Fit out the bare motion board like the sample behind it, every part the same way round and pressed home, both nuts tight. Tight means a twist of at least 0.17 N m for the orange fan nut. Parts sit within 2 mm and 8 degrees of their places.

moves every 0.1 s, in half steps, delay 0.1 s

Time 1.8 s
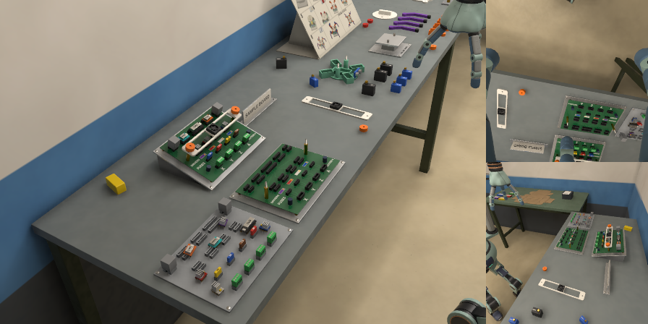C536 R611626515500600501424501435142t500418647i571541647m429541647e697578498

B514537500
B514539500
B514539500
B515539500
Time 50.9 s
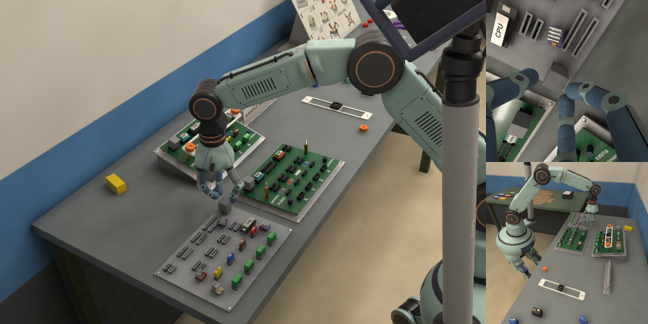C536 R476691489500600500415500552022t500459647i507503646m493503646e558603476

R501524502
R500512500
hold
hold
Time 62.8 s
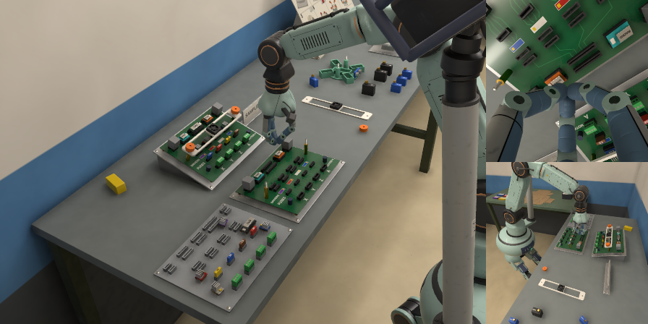C536 R511682530497600502401496510000t500492647i507504646m493504646e583590486

R443502388505428503500
R442504390508428504500
R442506390508430504500
R442508390508430504500
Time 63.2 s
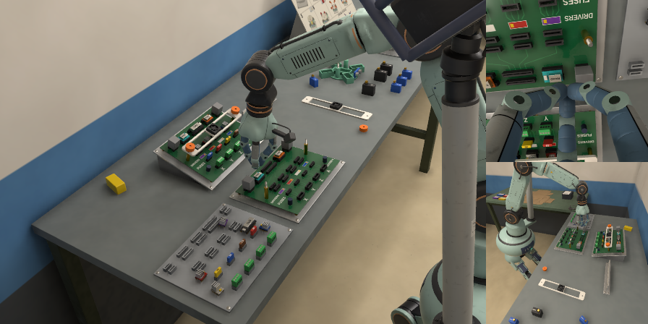C536 R498682506492599506410495456000t500492647i507504646m493504646e581588478

R442510390510428502500
R445514394511430501500
R447518399511430501500
R456526419508442501500
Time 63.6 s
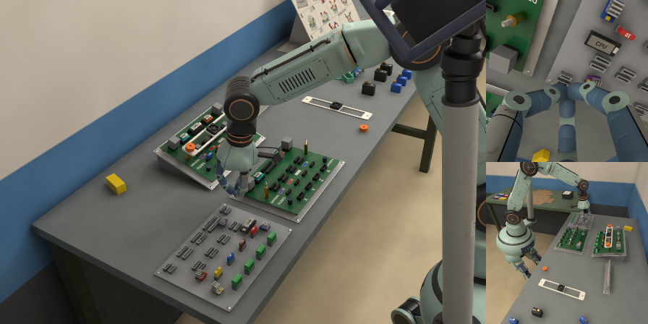C536 R485685482488599509446500416000t500492647i507504646m493504646e575590472

R469534445506460501500
R484528472504480502500
R494514490501492502500
hold
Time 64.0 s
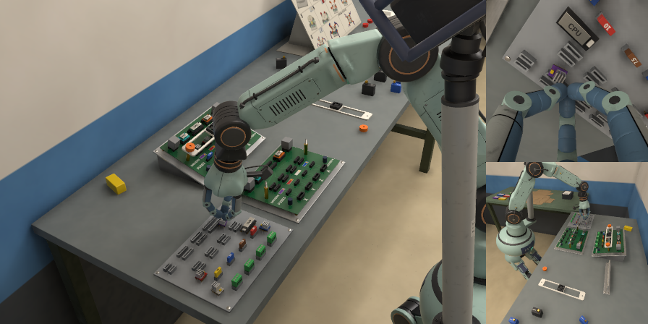C536 R479691471485598510470505405000t500492647i507504646m493504646e568593468

hold
hold
Rt500484499
hold
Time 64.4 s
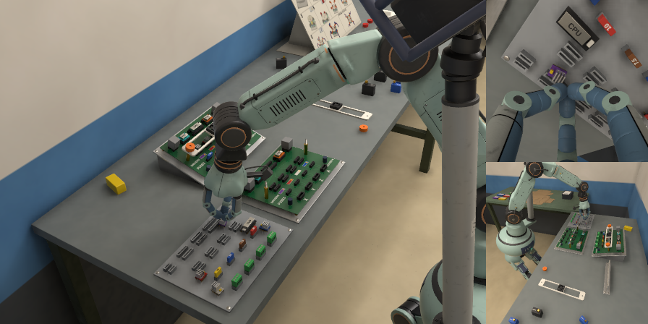C536 R479691471485598509470504405000t500492647i507504646m493504646e568593468

Rt500482500
Rt500487500
hold
Rt500495500
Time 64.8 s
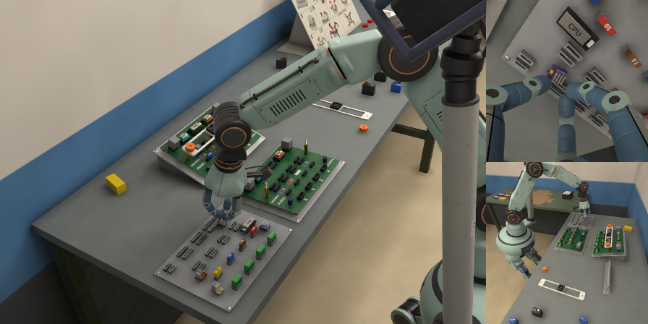C536 R479691471485598509470504405014t500471646i507504646m493504646e568593468

hold
hold
hold
R498516504499498498500
R495530507497496500500
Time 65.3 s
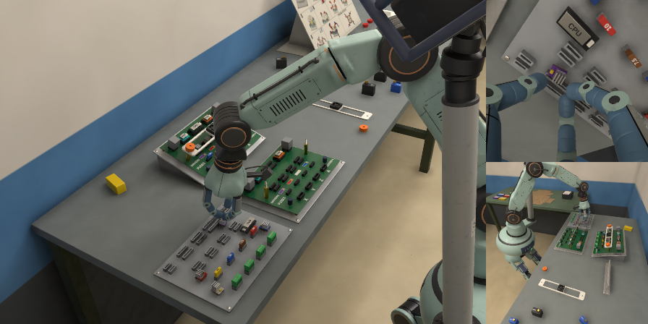C536 R479691471485598509470504405016t500468646i507504646m493504646e568593468

R494532505
R498524501
R500512500
R500504500
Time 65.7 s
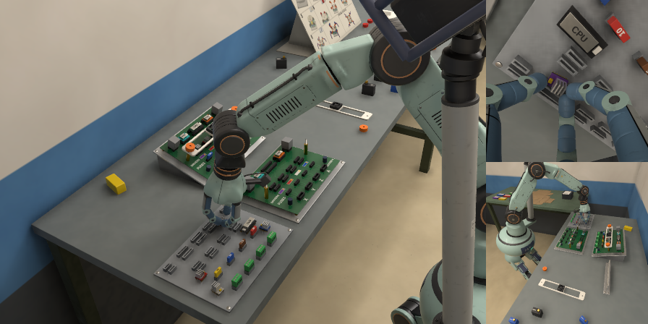C536 R478697472485599508471503404016t500468646i507504646m493504646e566595469

hold
hold
Rt500504501i497498501m503498501
hold
Rt500505500
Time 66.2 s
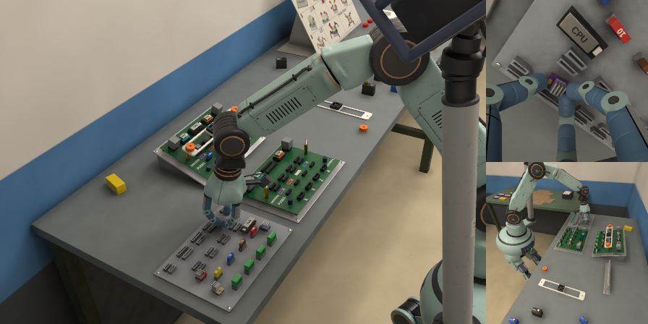C536 R478697472485599508471503404014t500470647i507503647m493503647e565595469

Rt500506500m503499499
Rt500506500
Rt500506500
Rt500503499i493497497m507497497
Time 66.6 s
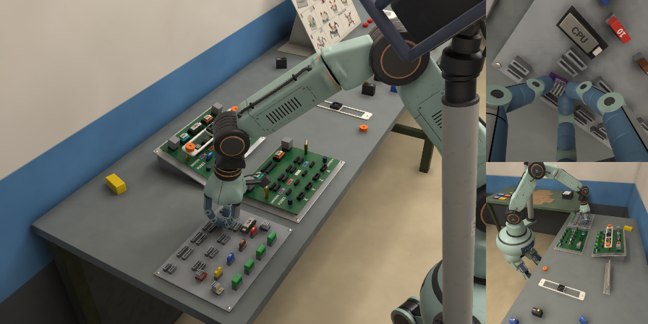C536 R478697472485599508471503404010t500476647i507503648m493503648e565595469

Rt500507496i487494492m513494492
R500496500t500512494i481490487m519490487
R500490500t500513494i480490486m520490486
R500484500
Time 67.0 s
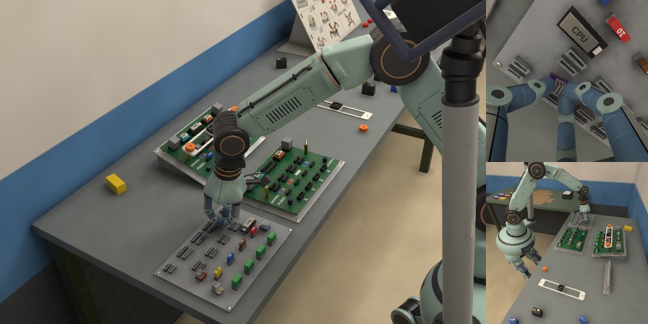C536 R478697472485599508471503404007t500477646i505502647m495502647e565595469

R500482500m519490487
R500488500
hold
hold
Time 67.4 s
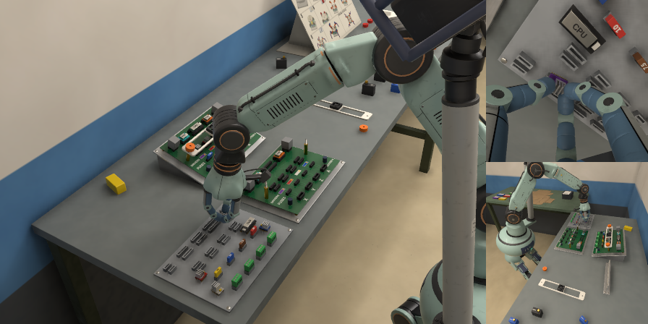C536 R479694472485599508471503404006t500477646i505502647m495502647e567594469

R503478503499500498500
R509452508499502498500
R525436524497506497500
R542432543494512492500
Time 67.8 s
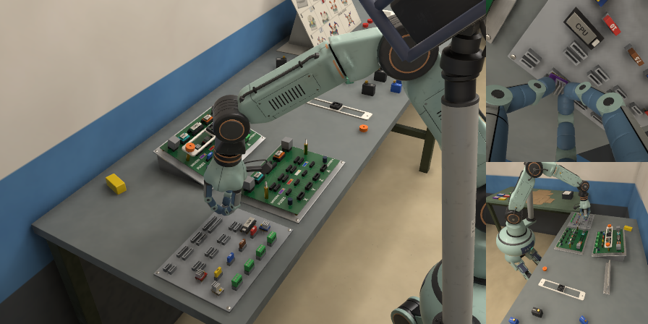C536 R480687474486599507470503405006t500477646i505502647m495502647e569593469

R558444563491516489500
R571464576490518488500
R579490582490520488500
R579514582491520486500
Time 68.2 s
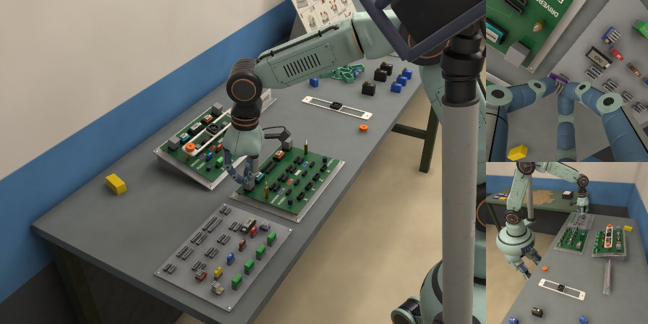C536 R494677488493600502459499409006t500477646i505502647m495502647e579588473

R566538570493518488500
R549556553494514490500
R530558530496508493500
R512548511
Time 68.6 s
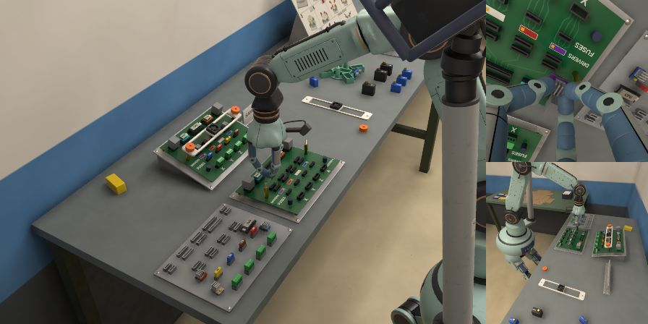C536 R507686501501600496448497415006t500477646i505502647m495502647e582587477

R503528503
hold
hold
hold
hold
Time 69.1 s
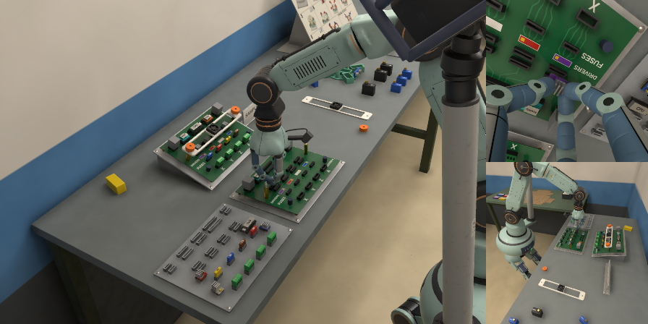C536 R508691502502600496447498415006t500477646i505502647m495502647e580589479

R501506502
R500510503
R500506503502500499500
hold
hold
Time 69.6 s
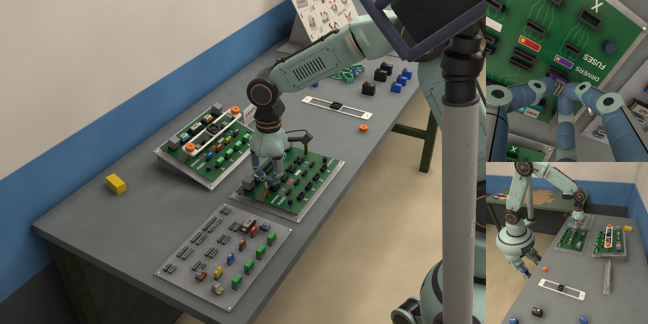C536 R508692503502600496447498415006t500477646i505502647m495502647e580589479

R500502500
hold
R501506502
R501510502
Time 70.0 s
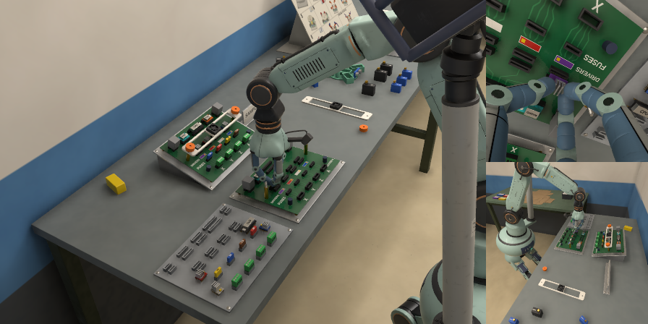C536 R508692503502600497447498415006t500477646i505502647m495502647e580589479

R500516500
R500520500
R500526500
R500534500
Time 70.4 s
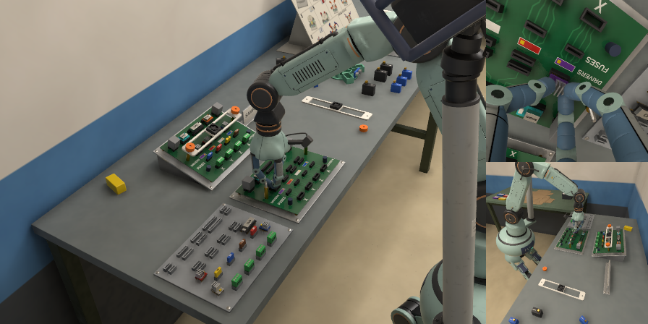C536 R508694503502600497447499415006t500478646i505502647m495502647e579589480

R499532498
R499530498
R499520498
R499510498
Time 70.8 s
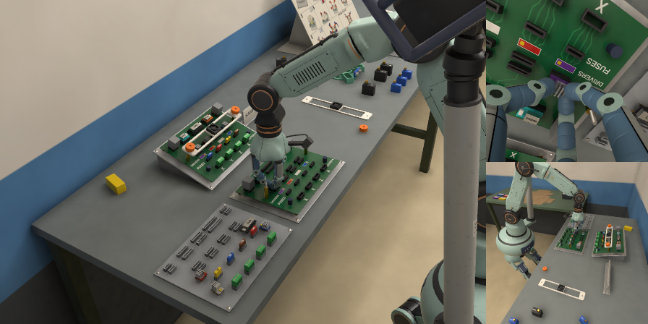C536 R508695503502600498447500415006t500478645i505502647m495502647e578590479

R500502500
R500496500
hold
hold
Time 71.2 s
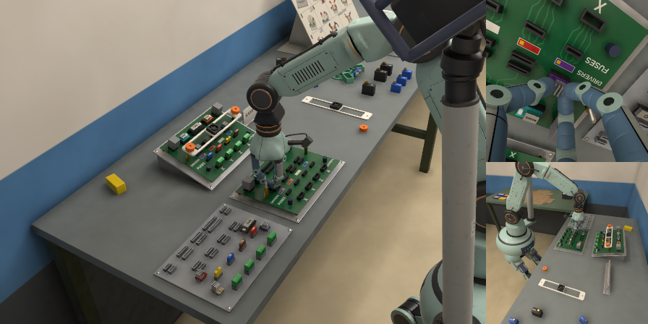C536 R508694503503600497447499415006t500477646i505501647m495501647e579589479

Rt500495499i498501498m501501498
Ri502503500m498503500
Ri501502500
Rt500493500i499500499m501500499
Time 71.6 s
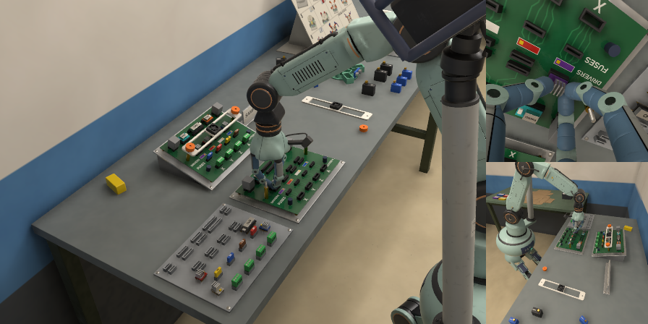C536 R508694503502600497447499415011t500474645i506503647m493503647e579589479

Rt500495501i498499498
Rm502499498
Rt500499502
Rt500500501
hold
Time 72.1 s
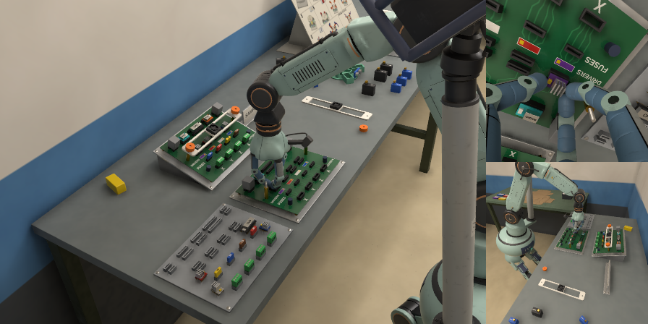C536 R508694503502600497447498415015t500468646i507503646m493503646e579589479

hold
R499478498
R495454491
R484440472
R472438451
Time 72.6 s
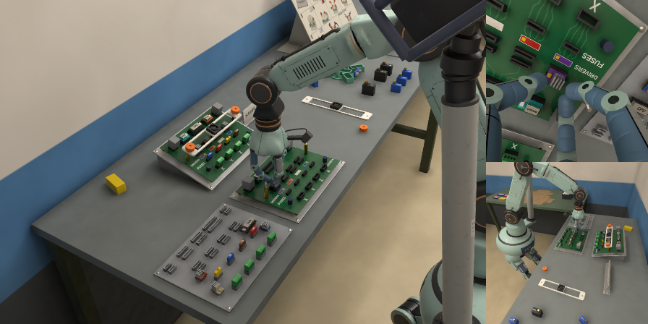C536 R508689502502600497447498415015t500468646i507503646m493503646e581588478

R457446427
R447460412
R442472403501500502500
R442482400
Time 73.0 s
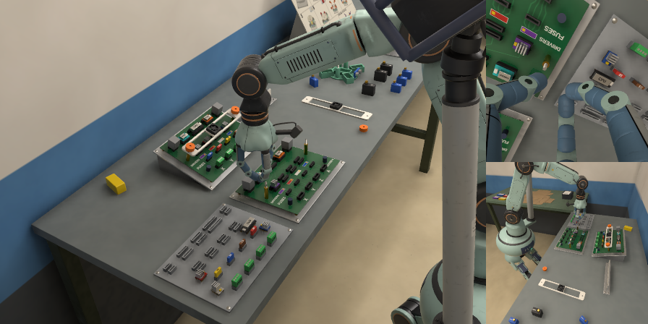C536 R499678487502600497447499415015t500468646i507503646m493503646e579588474

R442490400
R439496399
R441504398
R442510400500500503500
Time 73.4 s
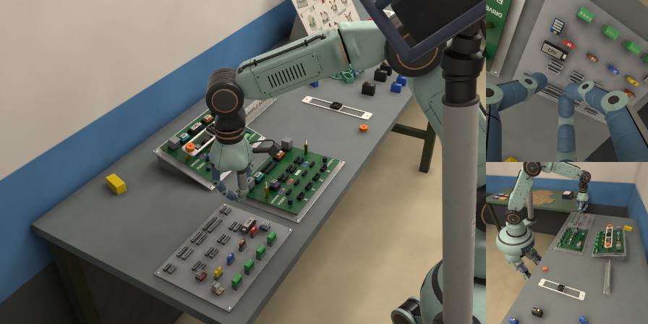C536 R486675465502600499447500415015t500468646i507503646m493503646e570592468

R442518400
R442526403
R449540415500502503500
R458550428
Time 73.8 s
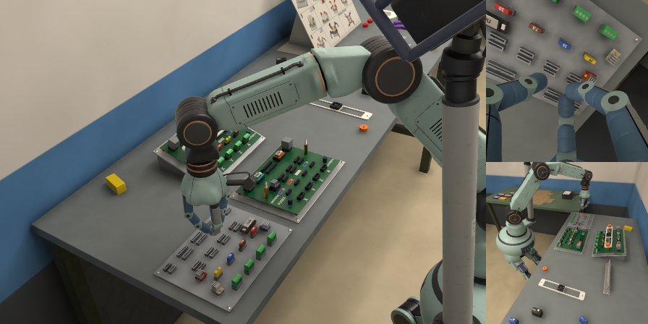C536 R475678446501600499447500415015t500468646i507503646m493503646e557600458

R473552452
R486550477
R495530494
hold
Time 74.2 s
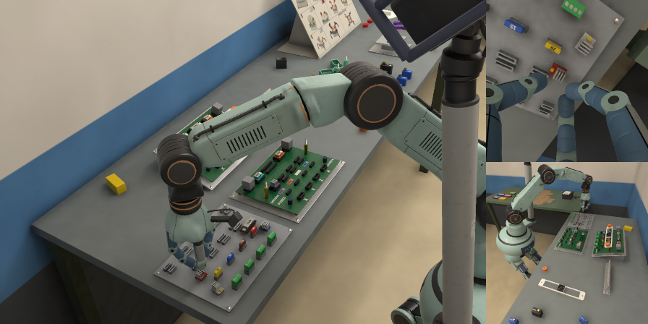C536 R467690432500600499446499416015t500468646i507503646m493503646e550608452

hold
hold
R500516503
R501532504501498502500
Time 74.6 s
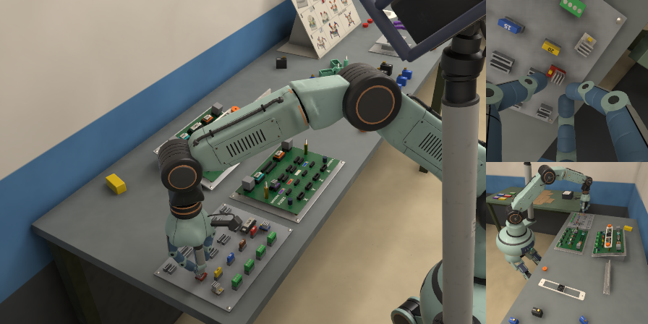C536 R467691432500600499447499416015t500468646i507503646m493503646e549608452

R501532504
R501524502
R501514502
hold
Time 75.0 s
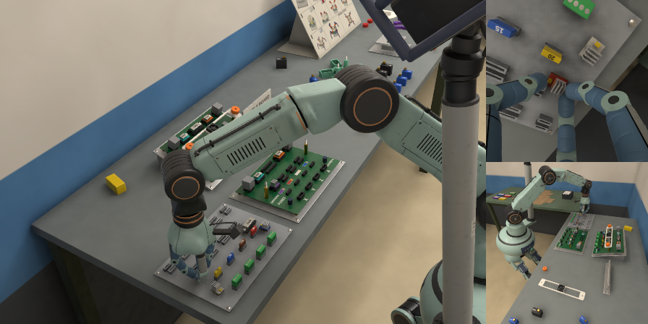C536 R467697433499600499447499415015t500468646i507503646m493503646e549609453

R500500500
hold
Rt500505500i497499501m503499501
hold
Rt500505500m504499500
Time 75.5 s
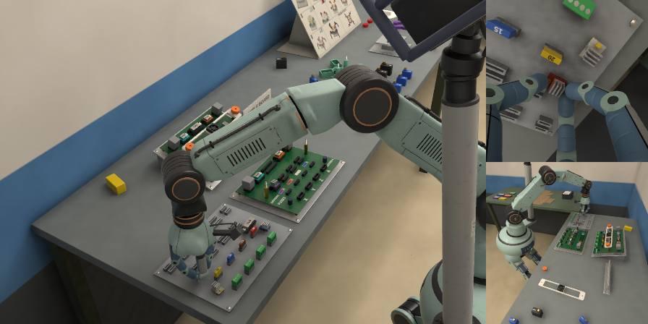C536 R467698433499600499447499415014t500470646i507503647m493503647e549609453

Rt500505500i497499499
Rt500505500
Rt500505500
Rt500502499i493497497m506498497
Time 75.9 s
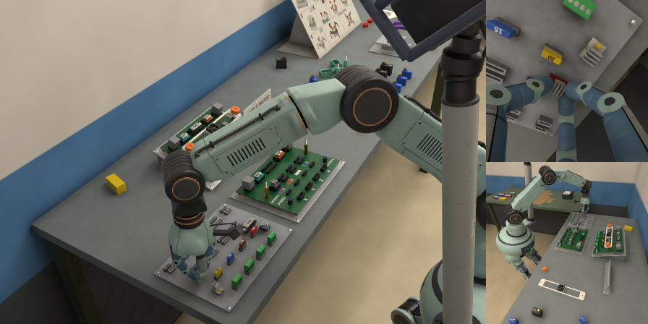C536 R467698433499600499447499415010t500476647i507503648m494503648e549609453

Rt500506497i487494492m512494493
Rt500511495i482490488m518490488
R500496500t500512495i481490487m519490487
R500490500t500512495i481490487
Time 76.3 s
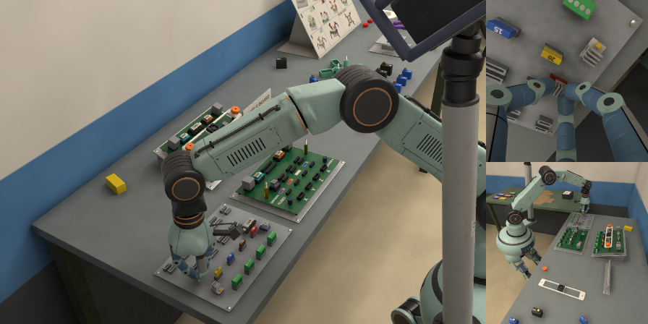C536 R467697433499600499447499415007t500477646i505502647m494502647e549609453

R500484500
R500482500
R500488500
hold
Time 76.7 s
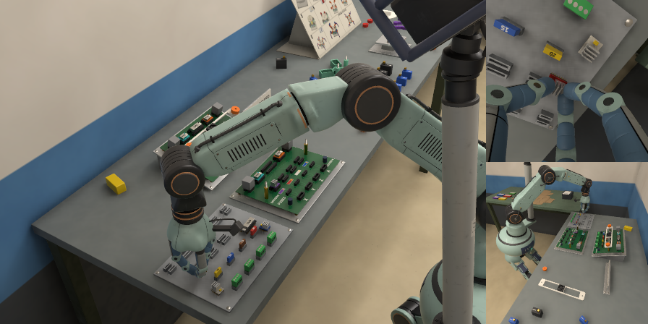C536 R467694433499600499447499415007t500477646i505501647m495501647e549608453

hold
R504478507
R511454519
R527444545
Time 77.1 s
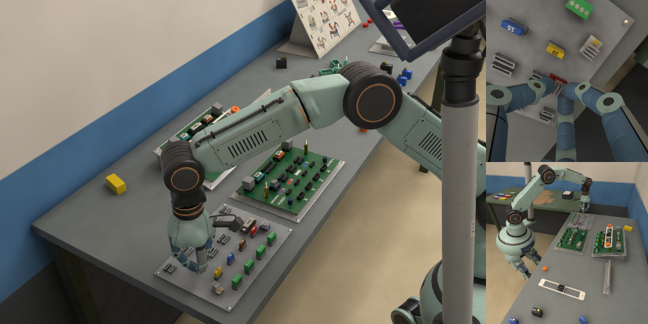C536 R468691434499600500447499415007t500477646i505501647m495501647e550607453

R543448571
R554456590
R559466599
R563476604
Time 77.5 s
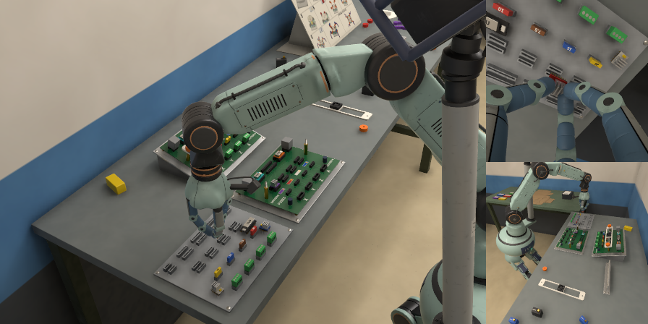C536 R477680450499600499447499415007t500477646i505501647m495501647e560598460

R563484606500498500500
R564490608
R564496608
R563504606
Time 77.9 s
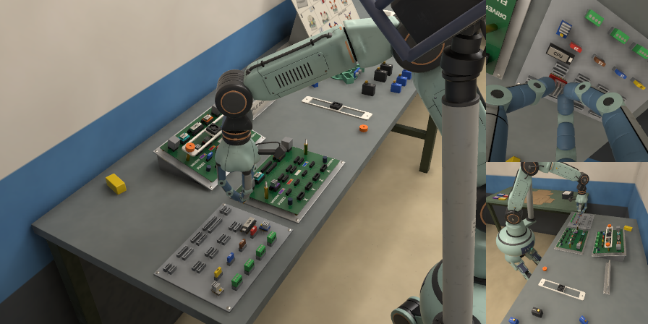C536 R492677474498600499448498415007t500477646i505501647m495501647e574589469

R562508605
R563516606
R563524604
R556534592503500500500
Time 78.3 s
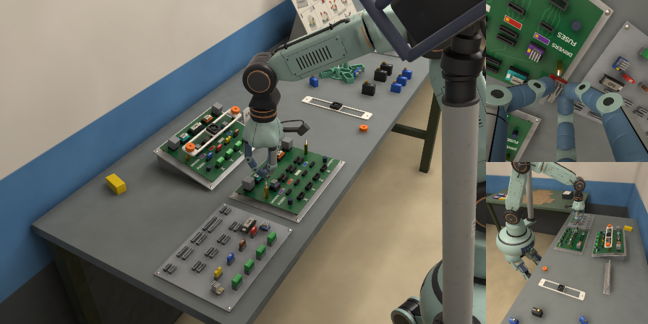C536 R504679494498600498448498415007t500477646i505501647m495501647e584586475

R544544578
R530548551
R512546524
R504528507
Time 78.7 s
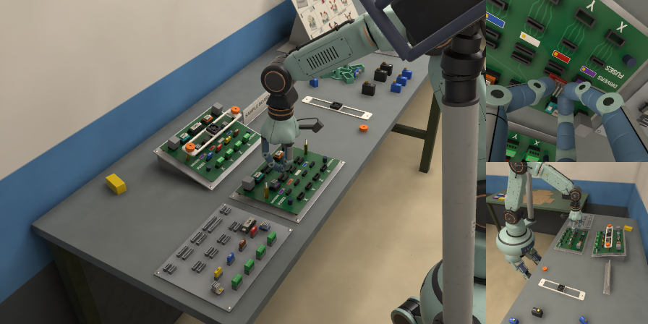C536 R514689511498600499448498414007t500477646i505501647m495501647e586586479

hold
hold
hold
hold
hold
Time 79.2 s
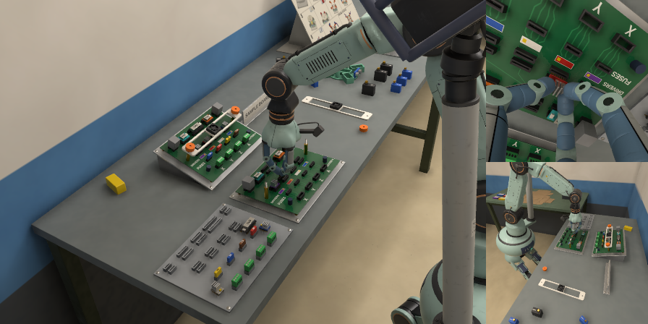C536 R515692512498600499448499414007t500477646i505501647m495501647e585587480

R500504500499498498500
R499506498
R497508500
R500510500
R500516500
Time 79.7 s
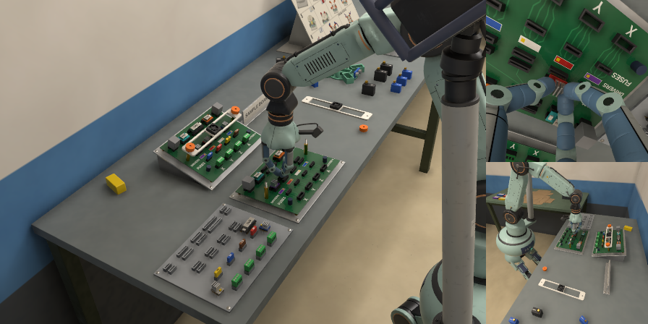C536 R514693512499600499449499414007t500477646i505501647m495501647e584587480

R500520500
R500526500
R500534500
R499534498
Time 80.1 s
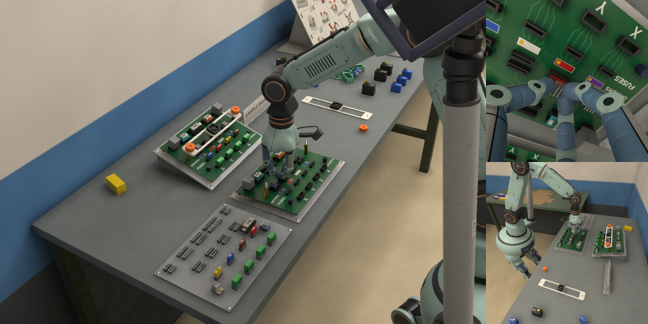C536 R515695512499600500449499414006t500477645i505501647m495501647e583588481

R499530498
R499520498
R499510498
R499502498
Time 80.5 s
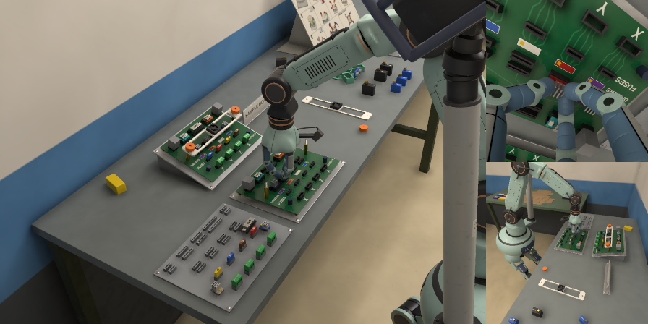C536 R515695512499600500449500414006t500477645i505501647m495501647e583588480

R500496500
hold
hold
Rt500495500i499501499m501502499
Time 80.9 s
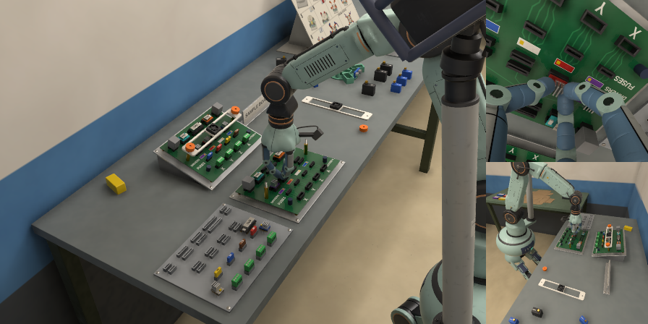C536 R515694512499600499449499414006t500477646i505501647m495501647e584588480

Rt500495499i502503500m499502500
Rt500496498
Rt500494499i499501499m501501499
Rt500495501i498500498m502500498
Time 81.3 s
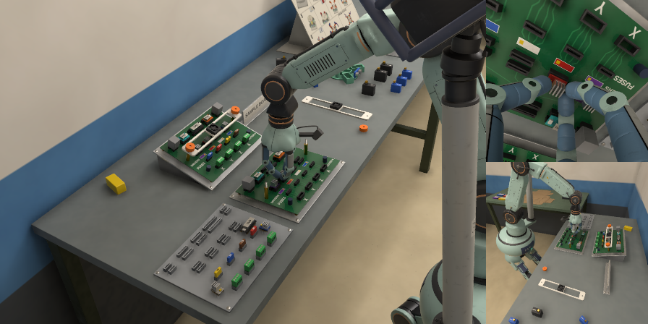C536 R515694512499600499449499414013t500473645i508503647m493503647e584588480

Rt500496502
hold
Rt500500501
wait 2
R496478495
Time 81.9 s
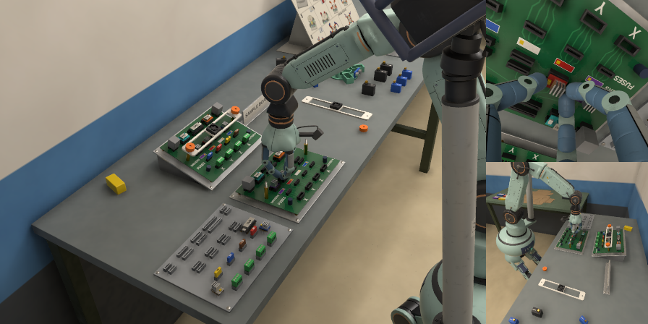C536 R515694512499600499449499414015t500468646i507503646m493503646e584588480

R493456485500504500500
R481452459500524500500
R468460430499544498500
R457468408499556498500
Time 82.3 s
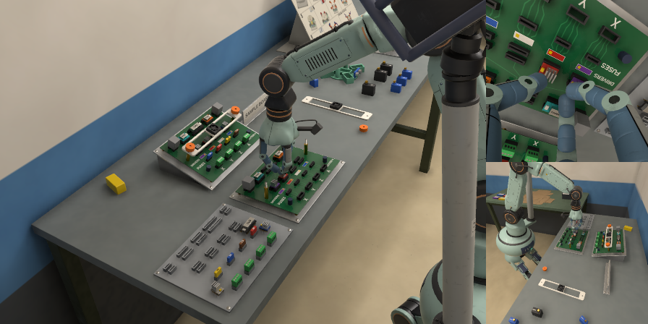C536 R513687507499600499442499418015t500468646i507503646m493503646e586586478

R451476398499562498500
R450486391499564498500
R449492392499562498500
R447494390497562500500
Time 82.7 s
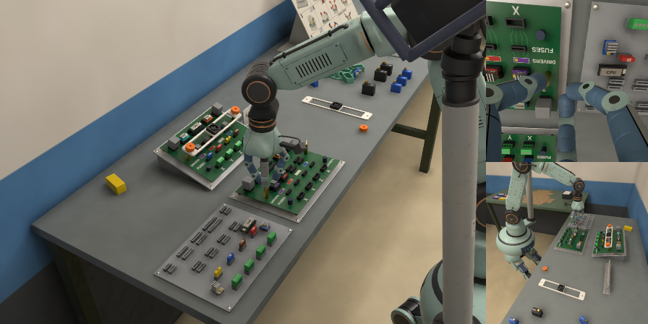C536 R502681486500600500413500451015t500468646i507503646m493503646e583586473

R449498389498562501500
R449502389498562501500
R449506389497562500500
R449510392499562498500
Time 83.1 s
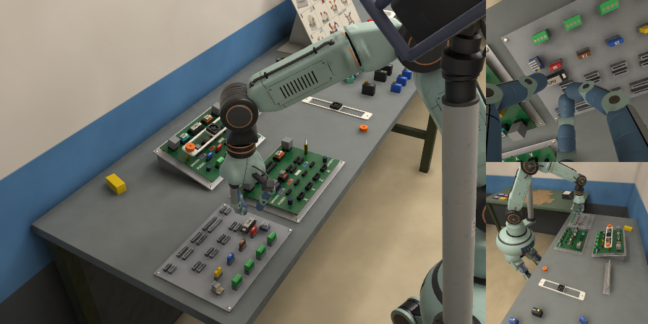C536 R491681461499600500400499496015t500468646i507503646m493503646e574589467

R450514393500562500500
R452520399498562501500
R457528408498558501500
R469536435498542501500
